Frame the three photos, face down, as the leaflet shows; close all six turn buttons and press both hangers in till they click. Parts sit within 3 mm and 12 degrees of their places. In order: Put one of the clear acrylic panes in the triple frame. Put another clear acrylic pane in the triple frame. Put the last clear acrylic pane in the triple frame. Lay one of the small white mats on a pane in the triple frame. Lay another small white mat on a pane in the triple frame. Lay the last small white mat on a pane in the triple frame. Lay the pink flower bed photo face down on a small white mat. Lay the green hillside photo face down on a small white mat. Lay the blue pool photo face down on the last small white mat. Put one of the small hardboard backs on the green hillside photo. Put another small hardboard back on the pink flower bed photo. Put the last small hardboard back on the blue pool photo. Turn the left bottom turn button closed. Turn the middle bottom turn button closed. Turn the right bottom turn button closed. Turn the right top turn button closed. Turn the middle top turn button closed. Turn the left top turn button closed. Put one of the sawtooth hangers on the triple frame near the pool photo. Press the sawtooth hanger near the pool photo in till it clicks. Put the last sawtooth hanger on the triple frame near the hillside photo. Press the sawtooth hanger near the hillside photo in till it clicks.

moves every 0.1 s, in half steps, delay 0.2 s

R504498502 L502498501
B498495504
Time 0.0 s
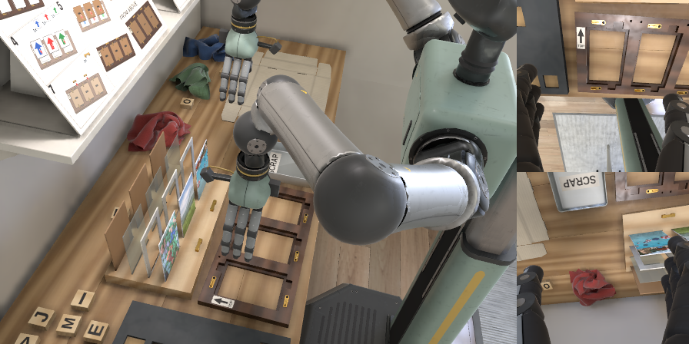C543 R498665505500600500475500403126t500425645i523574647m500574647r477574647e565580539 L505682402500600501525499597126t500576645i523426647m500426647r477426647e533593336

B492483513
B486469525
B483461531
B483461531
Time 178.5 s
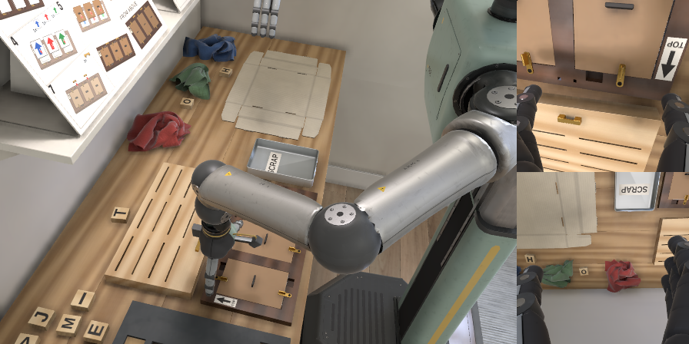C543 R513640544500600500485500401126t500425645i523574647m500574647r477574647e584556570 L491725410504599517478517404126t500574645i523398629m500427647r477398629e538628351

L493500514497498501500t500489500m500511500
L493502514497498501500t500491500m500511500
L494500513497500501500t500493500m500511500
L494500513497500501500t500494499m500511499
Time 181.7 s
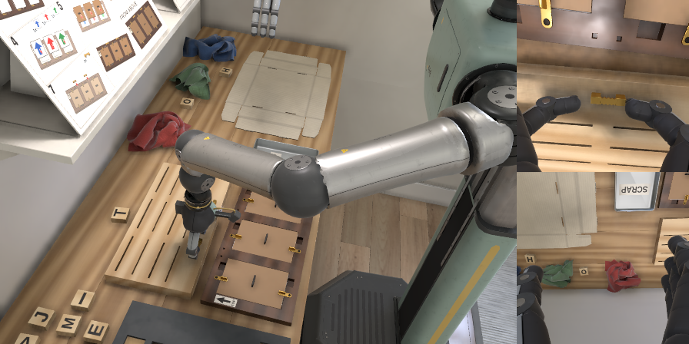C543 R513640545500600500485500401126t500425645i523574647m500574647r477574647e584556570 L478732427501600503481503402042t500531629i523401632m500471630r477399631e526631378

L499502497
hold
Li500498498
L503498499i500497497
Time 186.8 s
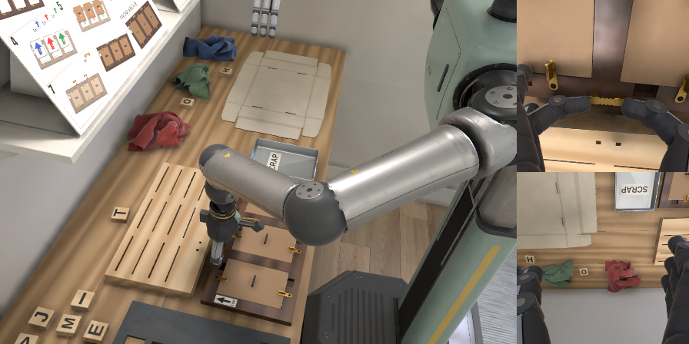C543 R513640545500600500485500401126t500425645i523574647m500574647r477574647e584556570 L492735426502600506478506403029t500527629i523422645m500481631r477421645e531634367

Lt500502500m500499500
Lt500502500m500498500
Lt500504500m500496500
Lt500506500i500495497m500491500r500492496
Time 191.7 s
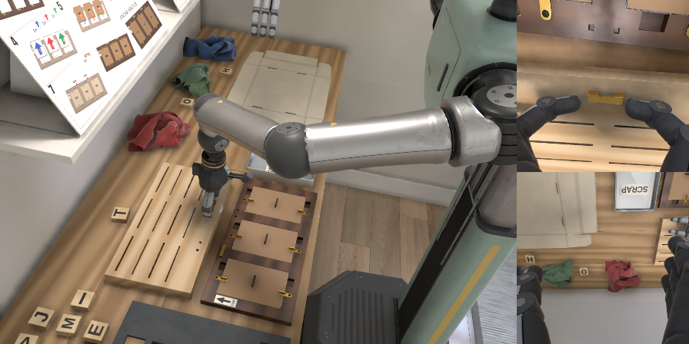C543 R513640545500600500485500401126t500425645i523574647m500574647r477574647e584556570 L484732460500600503480502402042t500531629i523398629m500471630r477402633e524634402

hold
hold
L503500499502498501500r500497497
L503502499r500496496
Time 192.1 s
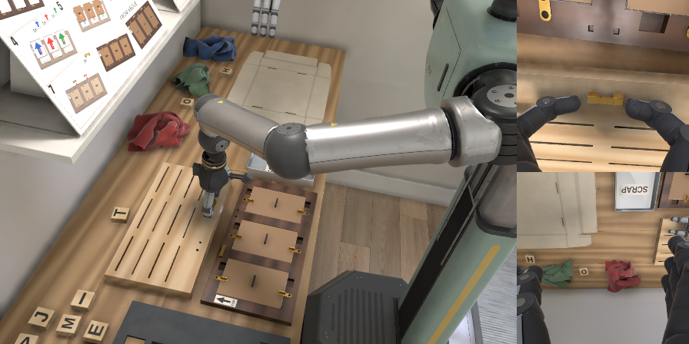C543 R513640545500600500485500401126t500425645i523574647m500574647r477574647e584556570 L484732460500600503480502402042t500531629i523398629m500471630r477401632e524634402

L503502499r500496496
Lr500496496
Lr500496496
L503498499r500496496
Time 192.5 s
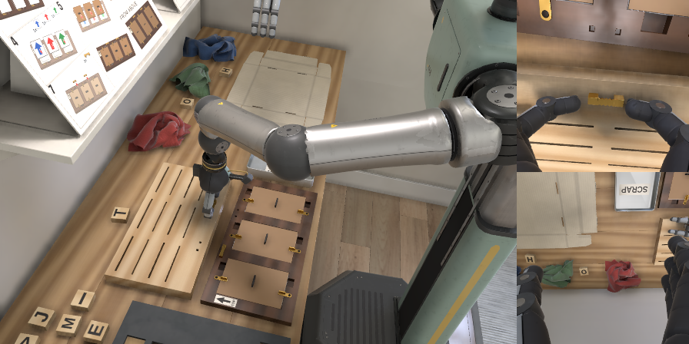C543 R513640545500600500485500401126t500425645i523574647m500574647r477574647e584556570 L484733460499600503481503402042t500531629i523398629m500471630r477401633e524634402

Lt500497500m500502500
Lt500494500m500505500
hold
Lm500505500r500496496
Lt500502500m500505500
Lm500505500
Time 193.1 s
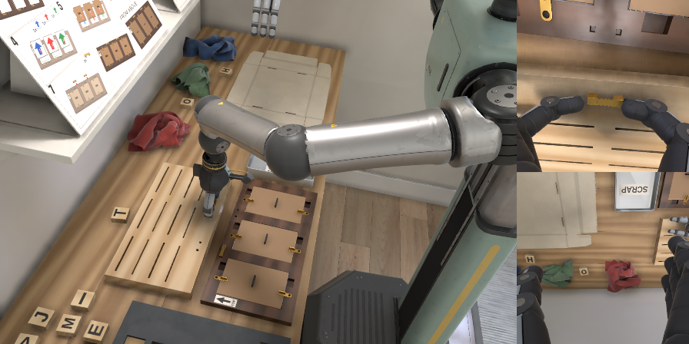C543 R513640545500600500485500401126t500425645i523574647m500574647r477574647e584556570 L484733460499600503481503402033t500527629i523398629m500476630r477402633e524634402

Lm500505500
Lm500505500
Lm500505500
Lt500497499m500502499r500496496
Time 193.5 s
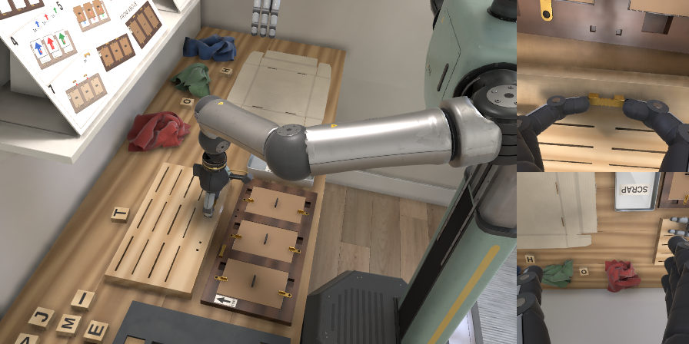C543 R513640545500600500485500401126t500425645i523574647m500574647r477574647e584556570 L484733460499600503481503402031t500529629i523398629m500481631r477402633e524634402

Lt500494499i500504503m500504498r500498498
Li500505504r500499500
Lt500494499i500506505m500505498r500501500
L503492499t500494498i500505504m500507497r500501501
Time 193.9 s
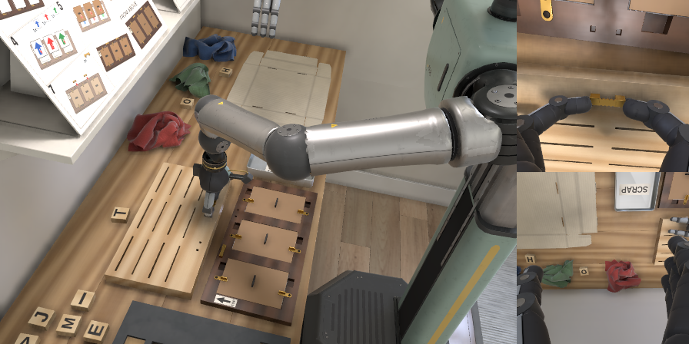C543 R513640545500600500485500401126t500425645i523574647m500574647r477574647e584556570 L484733460499600503481503402029t500528629i523400631m500481631r477403634e524634402

L503484499t500493498i500506504r500505503
L501478498i500507505m500509496r500507505
L504480497t500492497i500507504m500510495
L504486497i500506504m500511495r500507504
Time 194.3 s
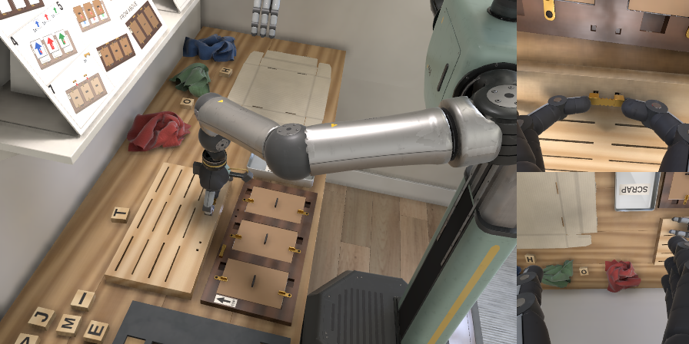C543 R513640545500600500485500401126t500425645i523574647m500574647r477574647e584556570 L484730460499600503481503402029t500527629i523407636m500481631r477407637e523633401

Li500507504r500507504
Lr500507504
Li500506503r500507504
L505500498i500505503r500507504
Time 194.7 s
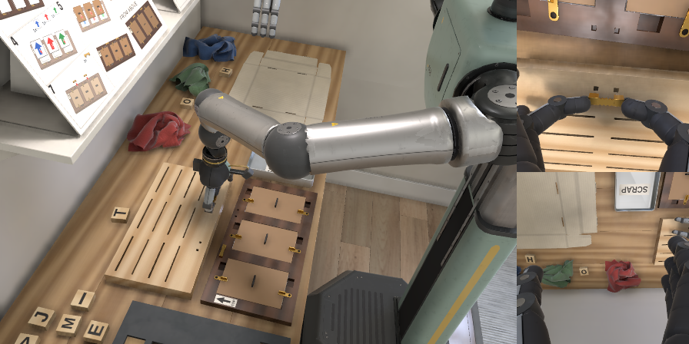C543 R513640545500600500485500401126t500425645i523574647m500574647r477574647e584556570 L484728460499600503481503402029t500527629i523414641m500481631r477414641e523632401

L524500496
L544500493500502500500i500504502r500504502
L563504491498504499500i500504502
L570508490498506499500e501500476
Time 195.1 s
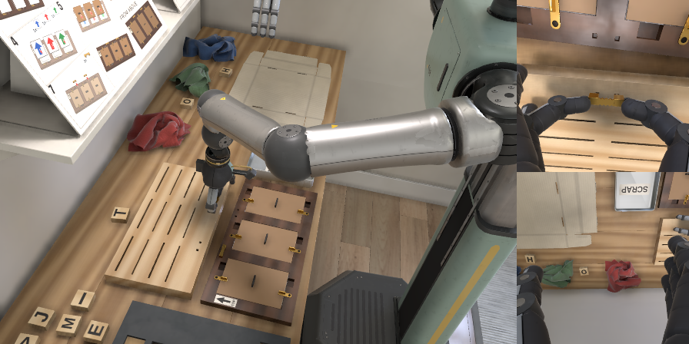C543 R513640545500600500485500401126t500425645i523574647m500574647r477574647e584556570 L489729460499600503481503402029t500527629i523419643m500481631r477421645e524633397

L555512493e498490486
L531510495e498496499
L514506498e500502504
Le500502504
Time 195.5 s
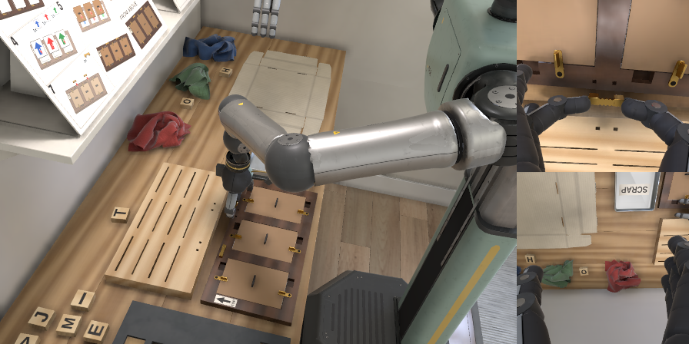C543 R514640545500600500485500401126t500425645i523574647m500574647r477574647e584556570 L499731459500600502478502402029t500527629i523422645m500481631r477422645e524632393

hold
hold
L503506499500502500500
L504512500
L504514500501502498500
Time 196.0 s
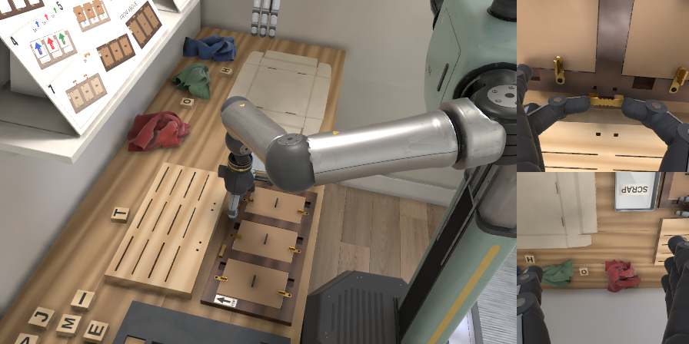C543 R513640545500600500485500401126t500425645i523574647m500574647r477574647e584556570 L500731459500600502478502402029t500527629i523422645m500481631r477422645e524632393

L501514498504500497500
L502512496507500499500
L502508496507500499500
hold
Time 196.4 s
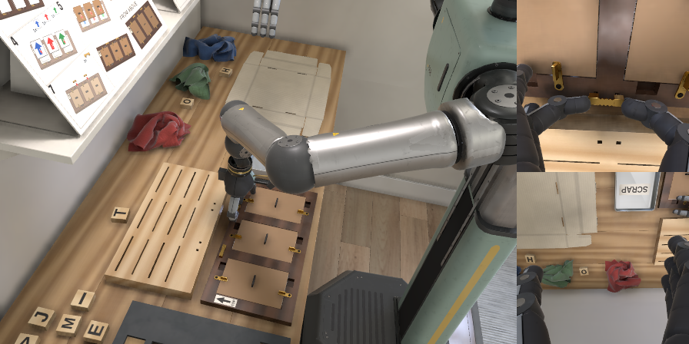C543 R513640545500600500485500401126t500425645i523574647m500574647r477574647e584556570 L500735459501600504477504403029t500527629i523422645m500481631r477422645e524635393

L501502498503500499500
hold
hold
L501498498
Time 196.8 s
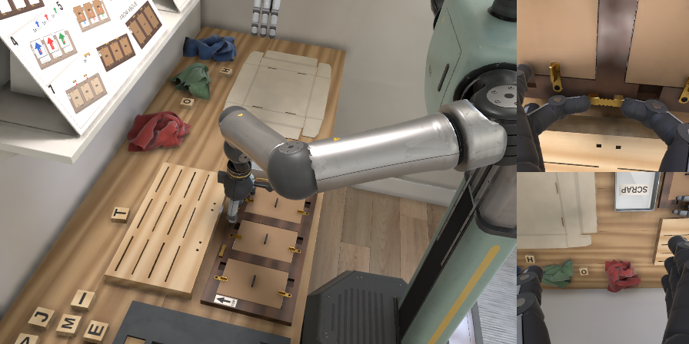C543 R514640545500600500485500401126t500425645i523574647m500574647r477574647e584556570 L500735459502600507477507403029t500527629i523422645m500480631r477422645e525635391

hold
hold
hold
Lt500494498m500510495
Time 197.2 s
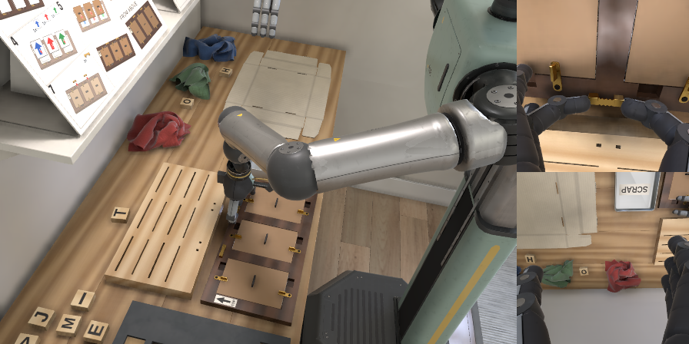C543 R513640545500600500485500401126t500425645i523574647m500574647r477574647e584556570 L500735459502600507477507403029t500527629i523422645m500480631r477422645e525635391

Lt500497499m500504498
Lt500501500m500500501
Lm500499500
Lt500502500
Lm500498500
Lt500503500i500493497m500495500r500493496
Lt500505500i500486493m500492499r500486492
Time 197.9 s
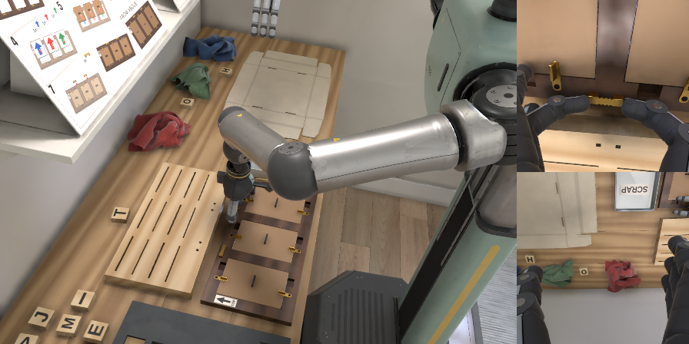C543 R513640545500600500485500401126t500425645i523574647m500574647r477574647e584556570 L500735459502600507477507403031t500528629i523422645m500479632r477422645e525635391

Lt500508502i500486492m500490499r500486492
Lt500505501i500484489r500487491
Lt500502500r500488491
Li500490492r500490492
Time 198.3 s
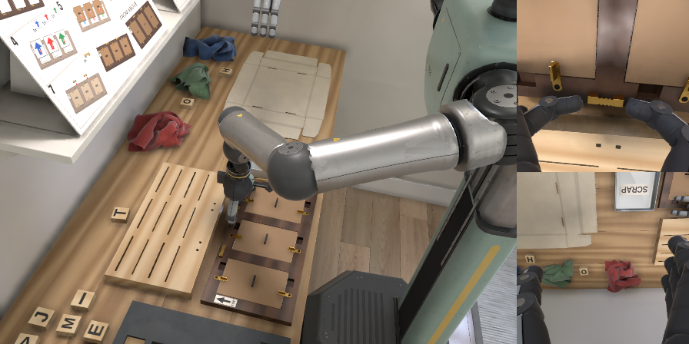C543 R513640545500600500485500401126t500425645i523574647m500574647r477574647e584556570 L500735459502600507477507403046t500534630i523408637m500470631r477408637e525635391

Lr500494495
L503494499r500496497
L504490497
L500486491497504501500i500499499
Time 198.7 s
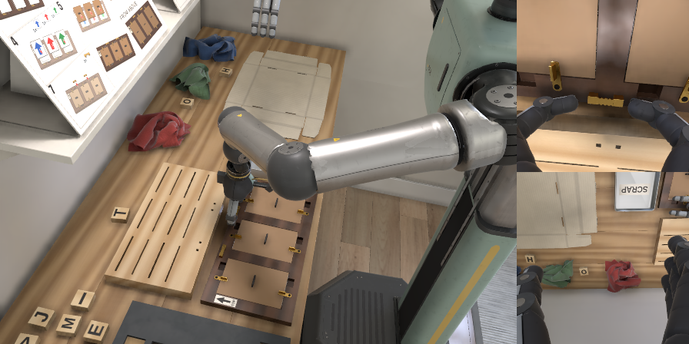C543 R513640545500600500485500401126t500425645i523574647m500574647r477574647e584556570 L500735459502600507477507403048t500534629i523399630m500468631r477399630e525635391

L497486483494508504500
L493492474489514504500
L489502468487518505500
L492510471489516504500
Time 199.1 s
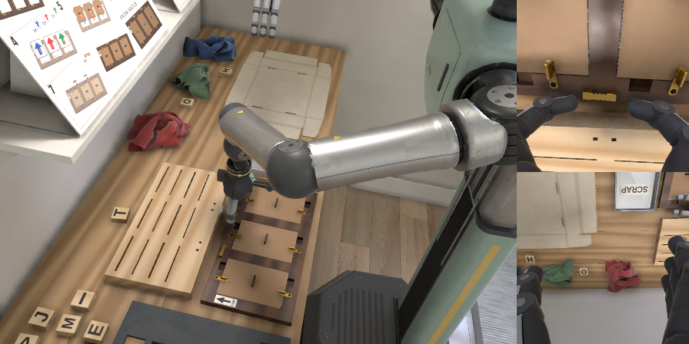C543 R513640545500600500485500401126t500425645i523574647m500574647r477574647e584556570 L499733455500600503471503404048t500534629i523398629m500468631r477397629e524633391

L495514482495510502500
L499516493
L502518496
L502522496
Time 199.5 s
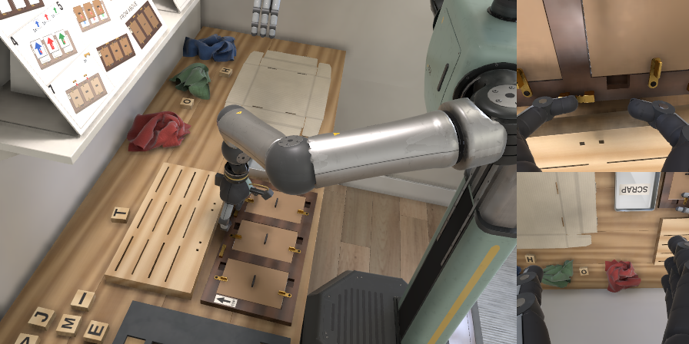C543 R514640545500600500485500401126t500425645i523574647m500574647r477574647e584556570 L498735452499600498463498407047t500534629i523398629m500469629r477397629e524633392

L501528494m500498504
L499528493
L500528491m500496508
Lm500495510
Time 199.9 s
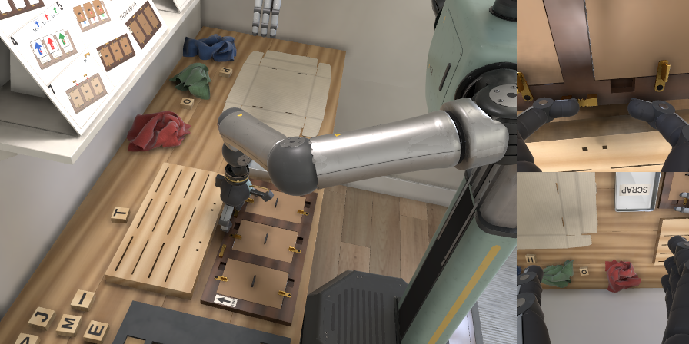C543 R514640545500600500485500401126t500425645i523574647m500574647r477574647e584556570 L498737453499600499463499407045t500534629i523398629m500471624r477397629e524634392

L499526488495498502500m500494511
Lm500493512
Lm500492513
Lt500501502m500489516
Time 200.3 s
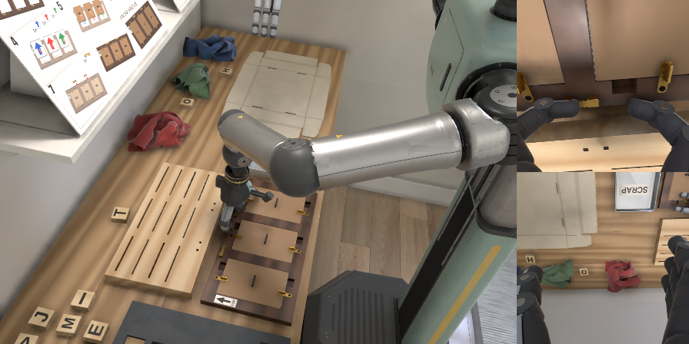C543 R514640545500600500485500401126t500425645i523574647m500574647r477574647e583556570 L498737453499600500463500407045t500534629i523398629m500471624r477397629e524634392

L499524488t500505506m500485519
L499522488t500508511m500481522
L499516488t500510514m500483523
L499512488t500511511m500478521
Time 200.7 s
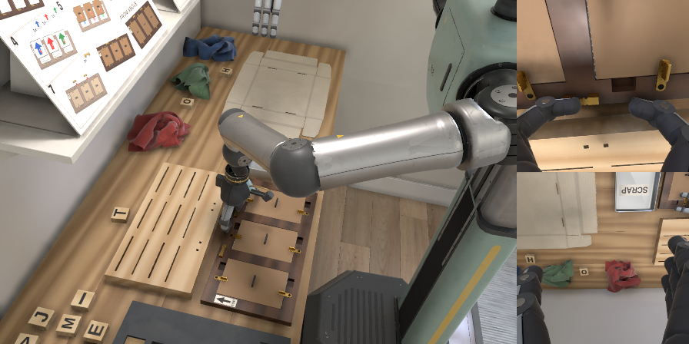C543 R514640545500600500485500401126t500425645i523574647m500574647r477574647e583556570 L498736453499600501463500407048t500538634i523398629m500472630r477397629e524633391

L499506488t500512506
L501498489m500471511
L508480493m500470506e495480506
L519456498495502502500m500469501e491452500
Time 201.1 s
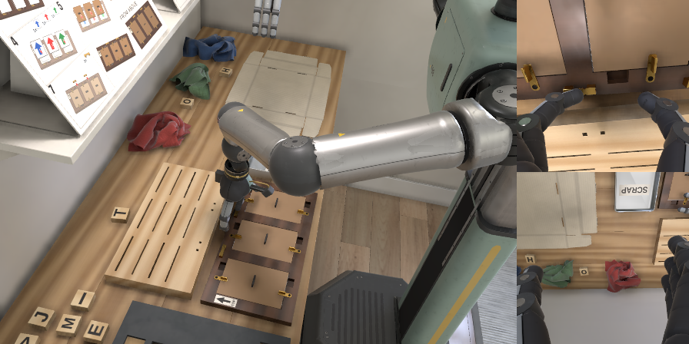C543 R514640545500600500485500401126t500425645i523574647m500574647r477574647e583556570 L498731451499600500463499407064t500551645i523398629m500469647r477397629e524631389

L534426494496508503500t500499499m500483497e488420492
L550406489497516501500m500500496e491398487
Re493500496 L563404484497524501500m500507497e498400481
L567408482498528499500e504406478
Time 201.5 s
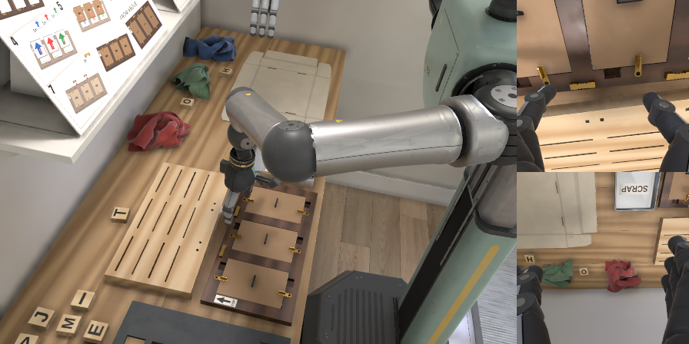C543 R513640545500600500485500401126t500425645i523574647m500574647r477574647e584556571 L504717450498600498457497410093t500553645i523398629m500442648r477397629e522615387

L565410481499530497500e511408478
L562416482499528497500m500501500e515410483
L552434485500522500500e515434483
L538454492500516500500
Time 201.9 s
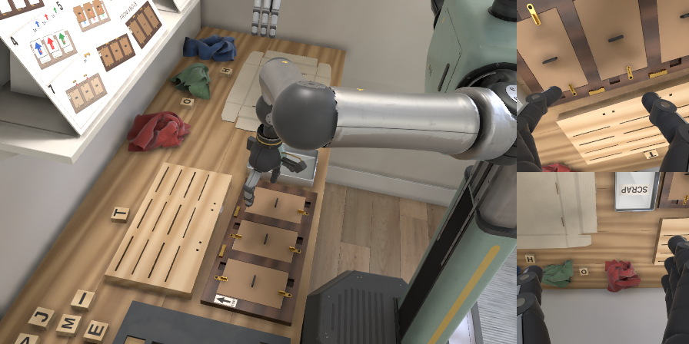C543 R513640545500600500485500401126t500425645i523574647m500574647r477574647e584556570 L516700447497600498441497419086t500552645i523398629m500449647r477397629e523600383

L520476496
L507490499499504497500
hold
L500500500500500500500
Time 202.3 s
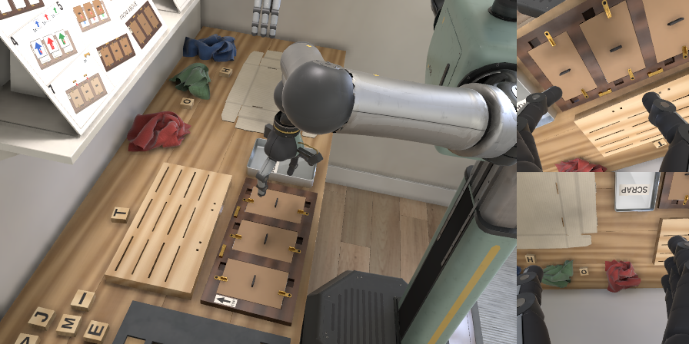C543 R514640545500600500485500401126t500425645i523574647m500574647r477574647e584556570 L523692445497600498433497426086t500552645i523398629m500449647r477397629e526590380

hold
hold
hold
hold
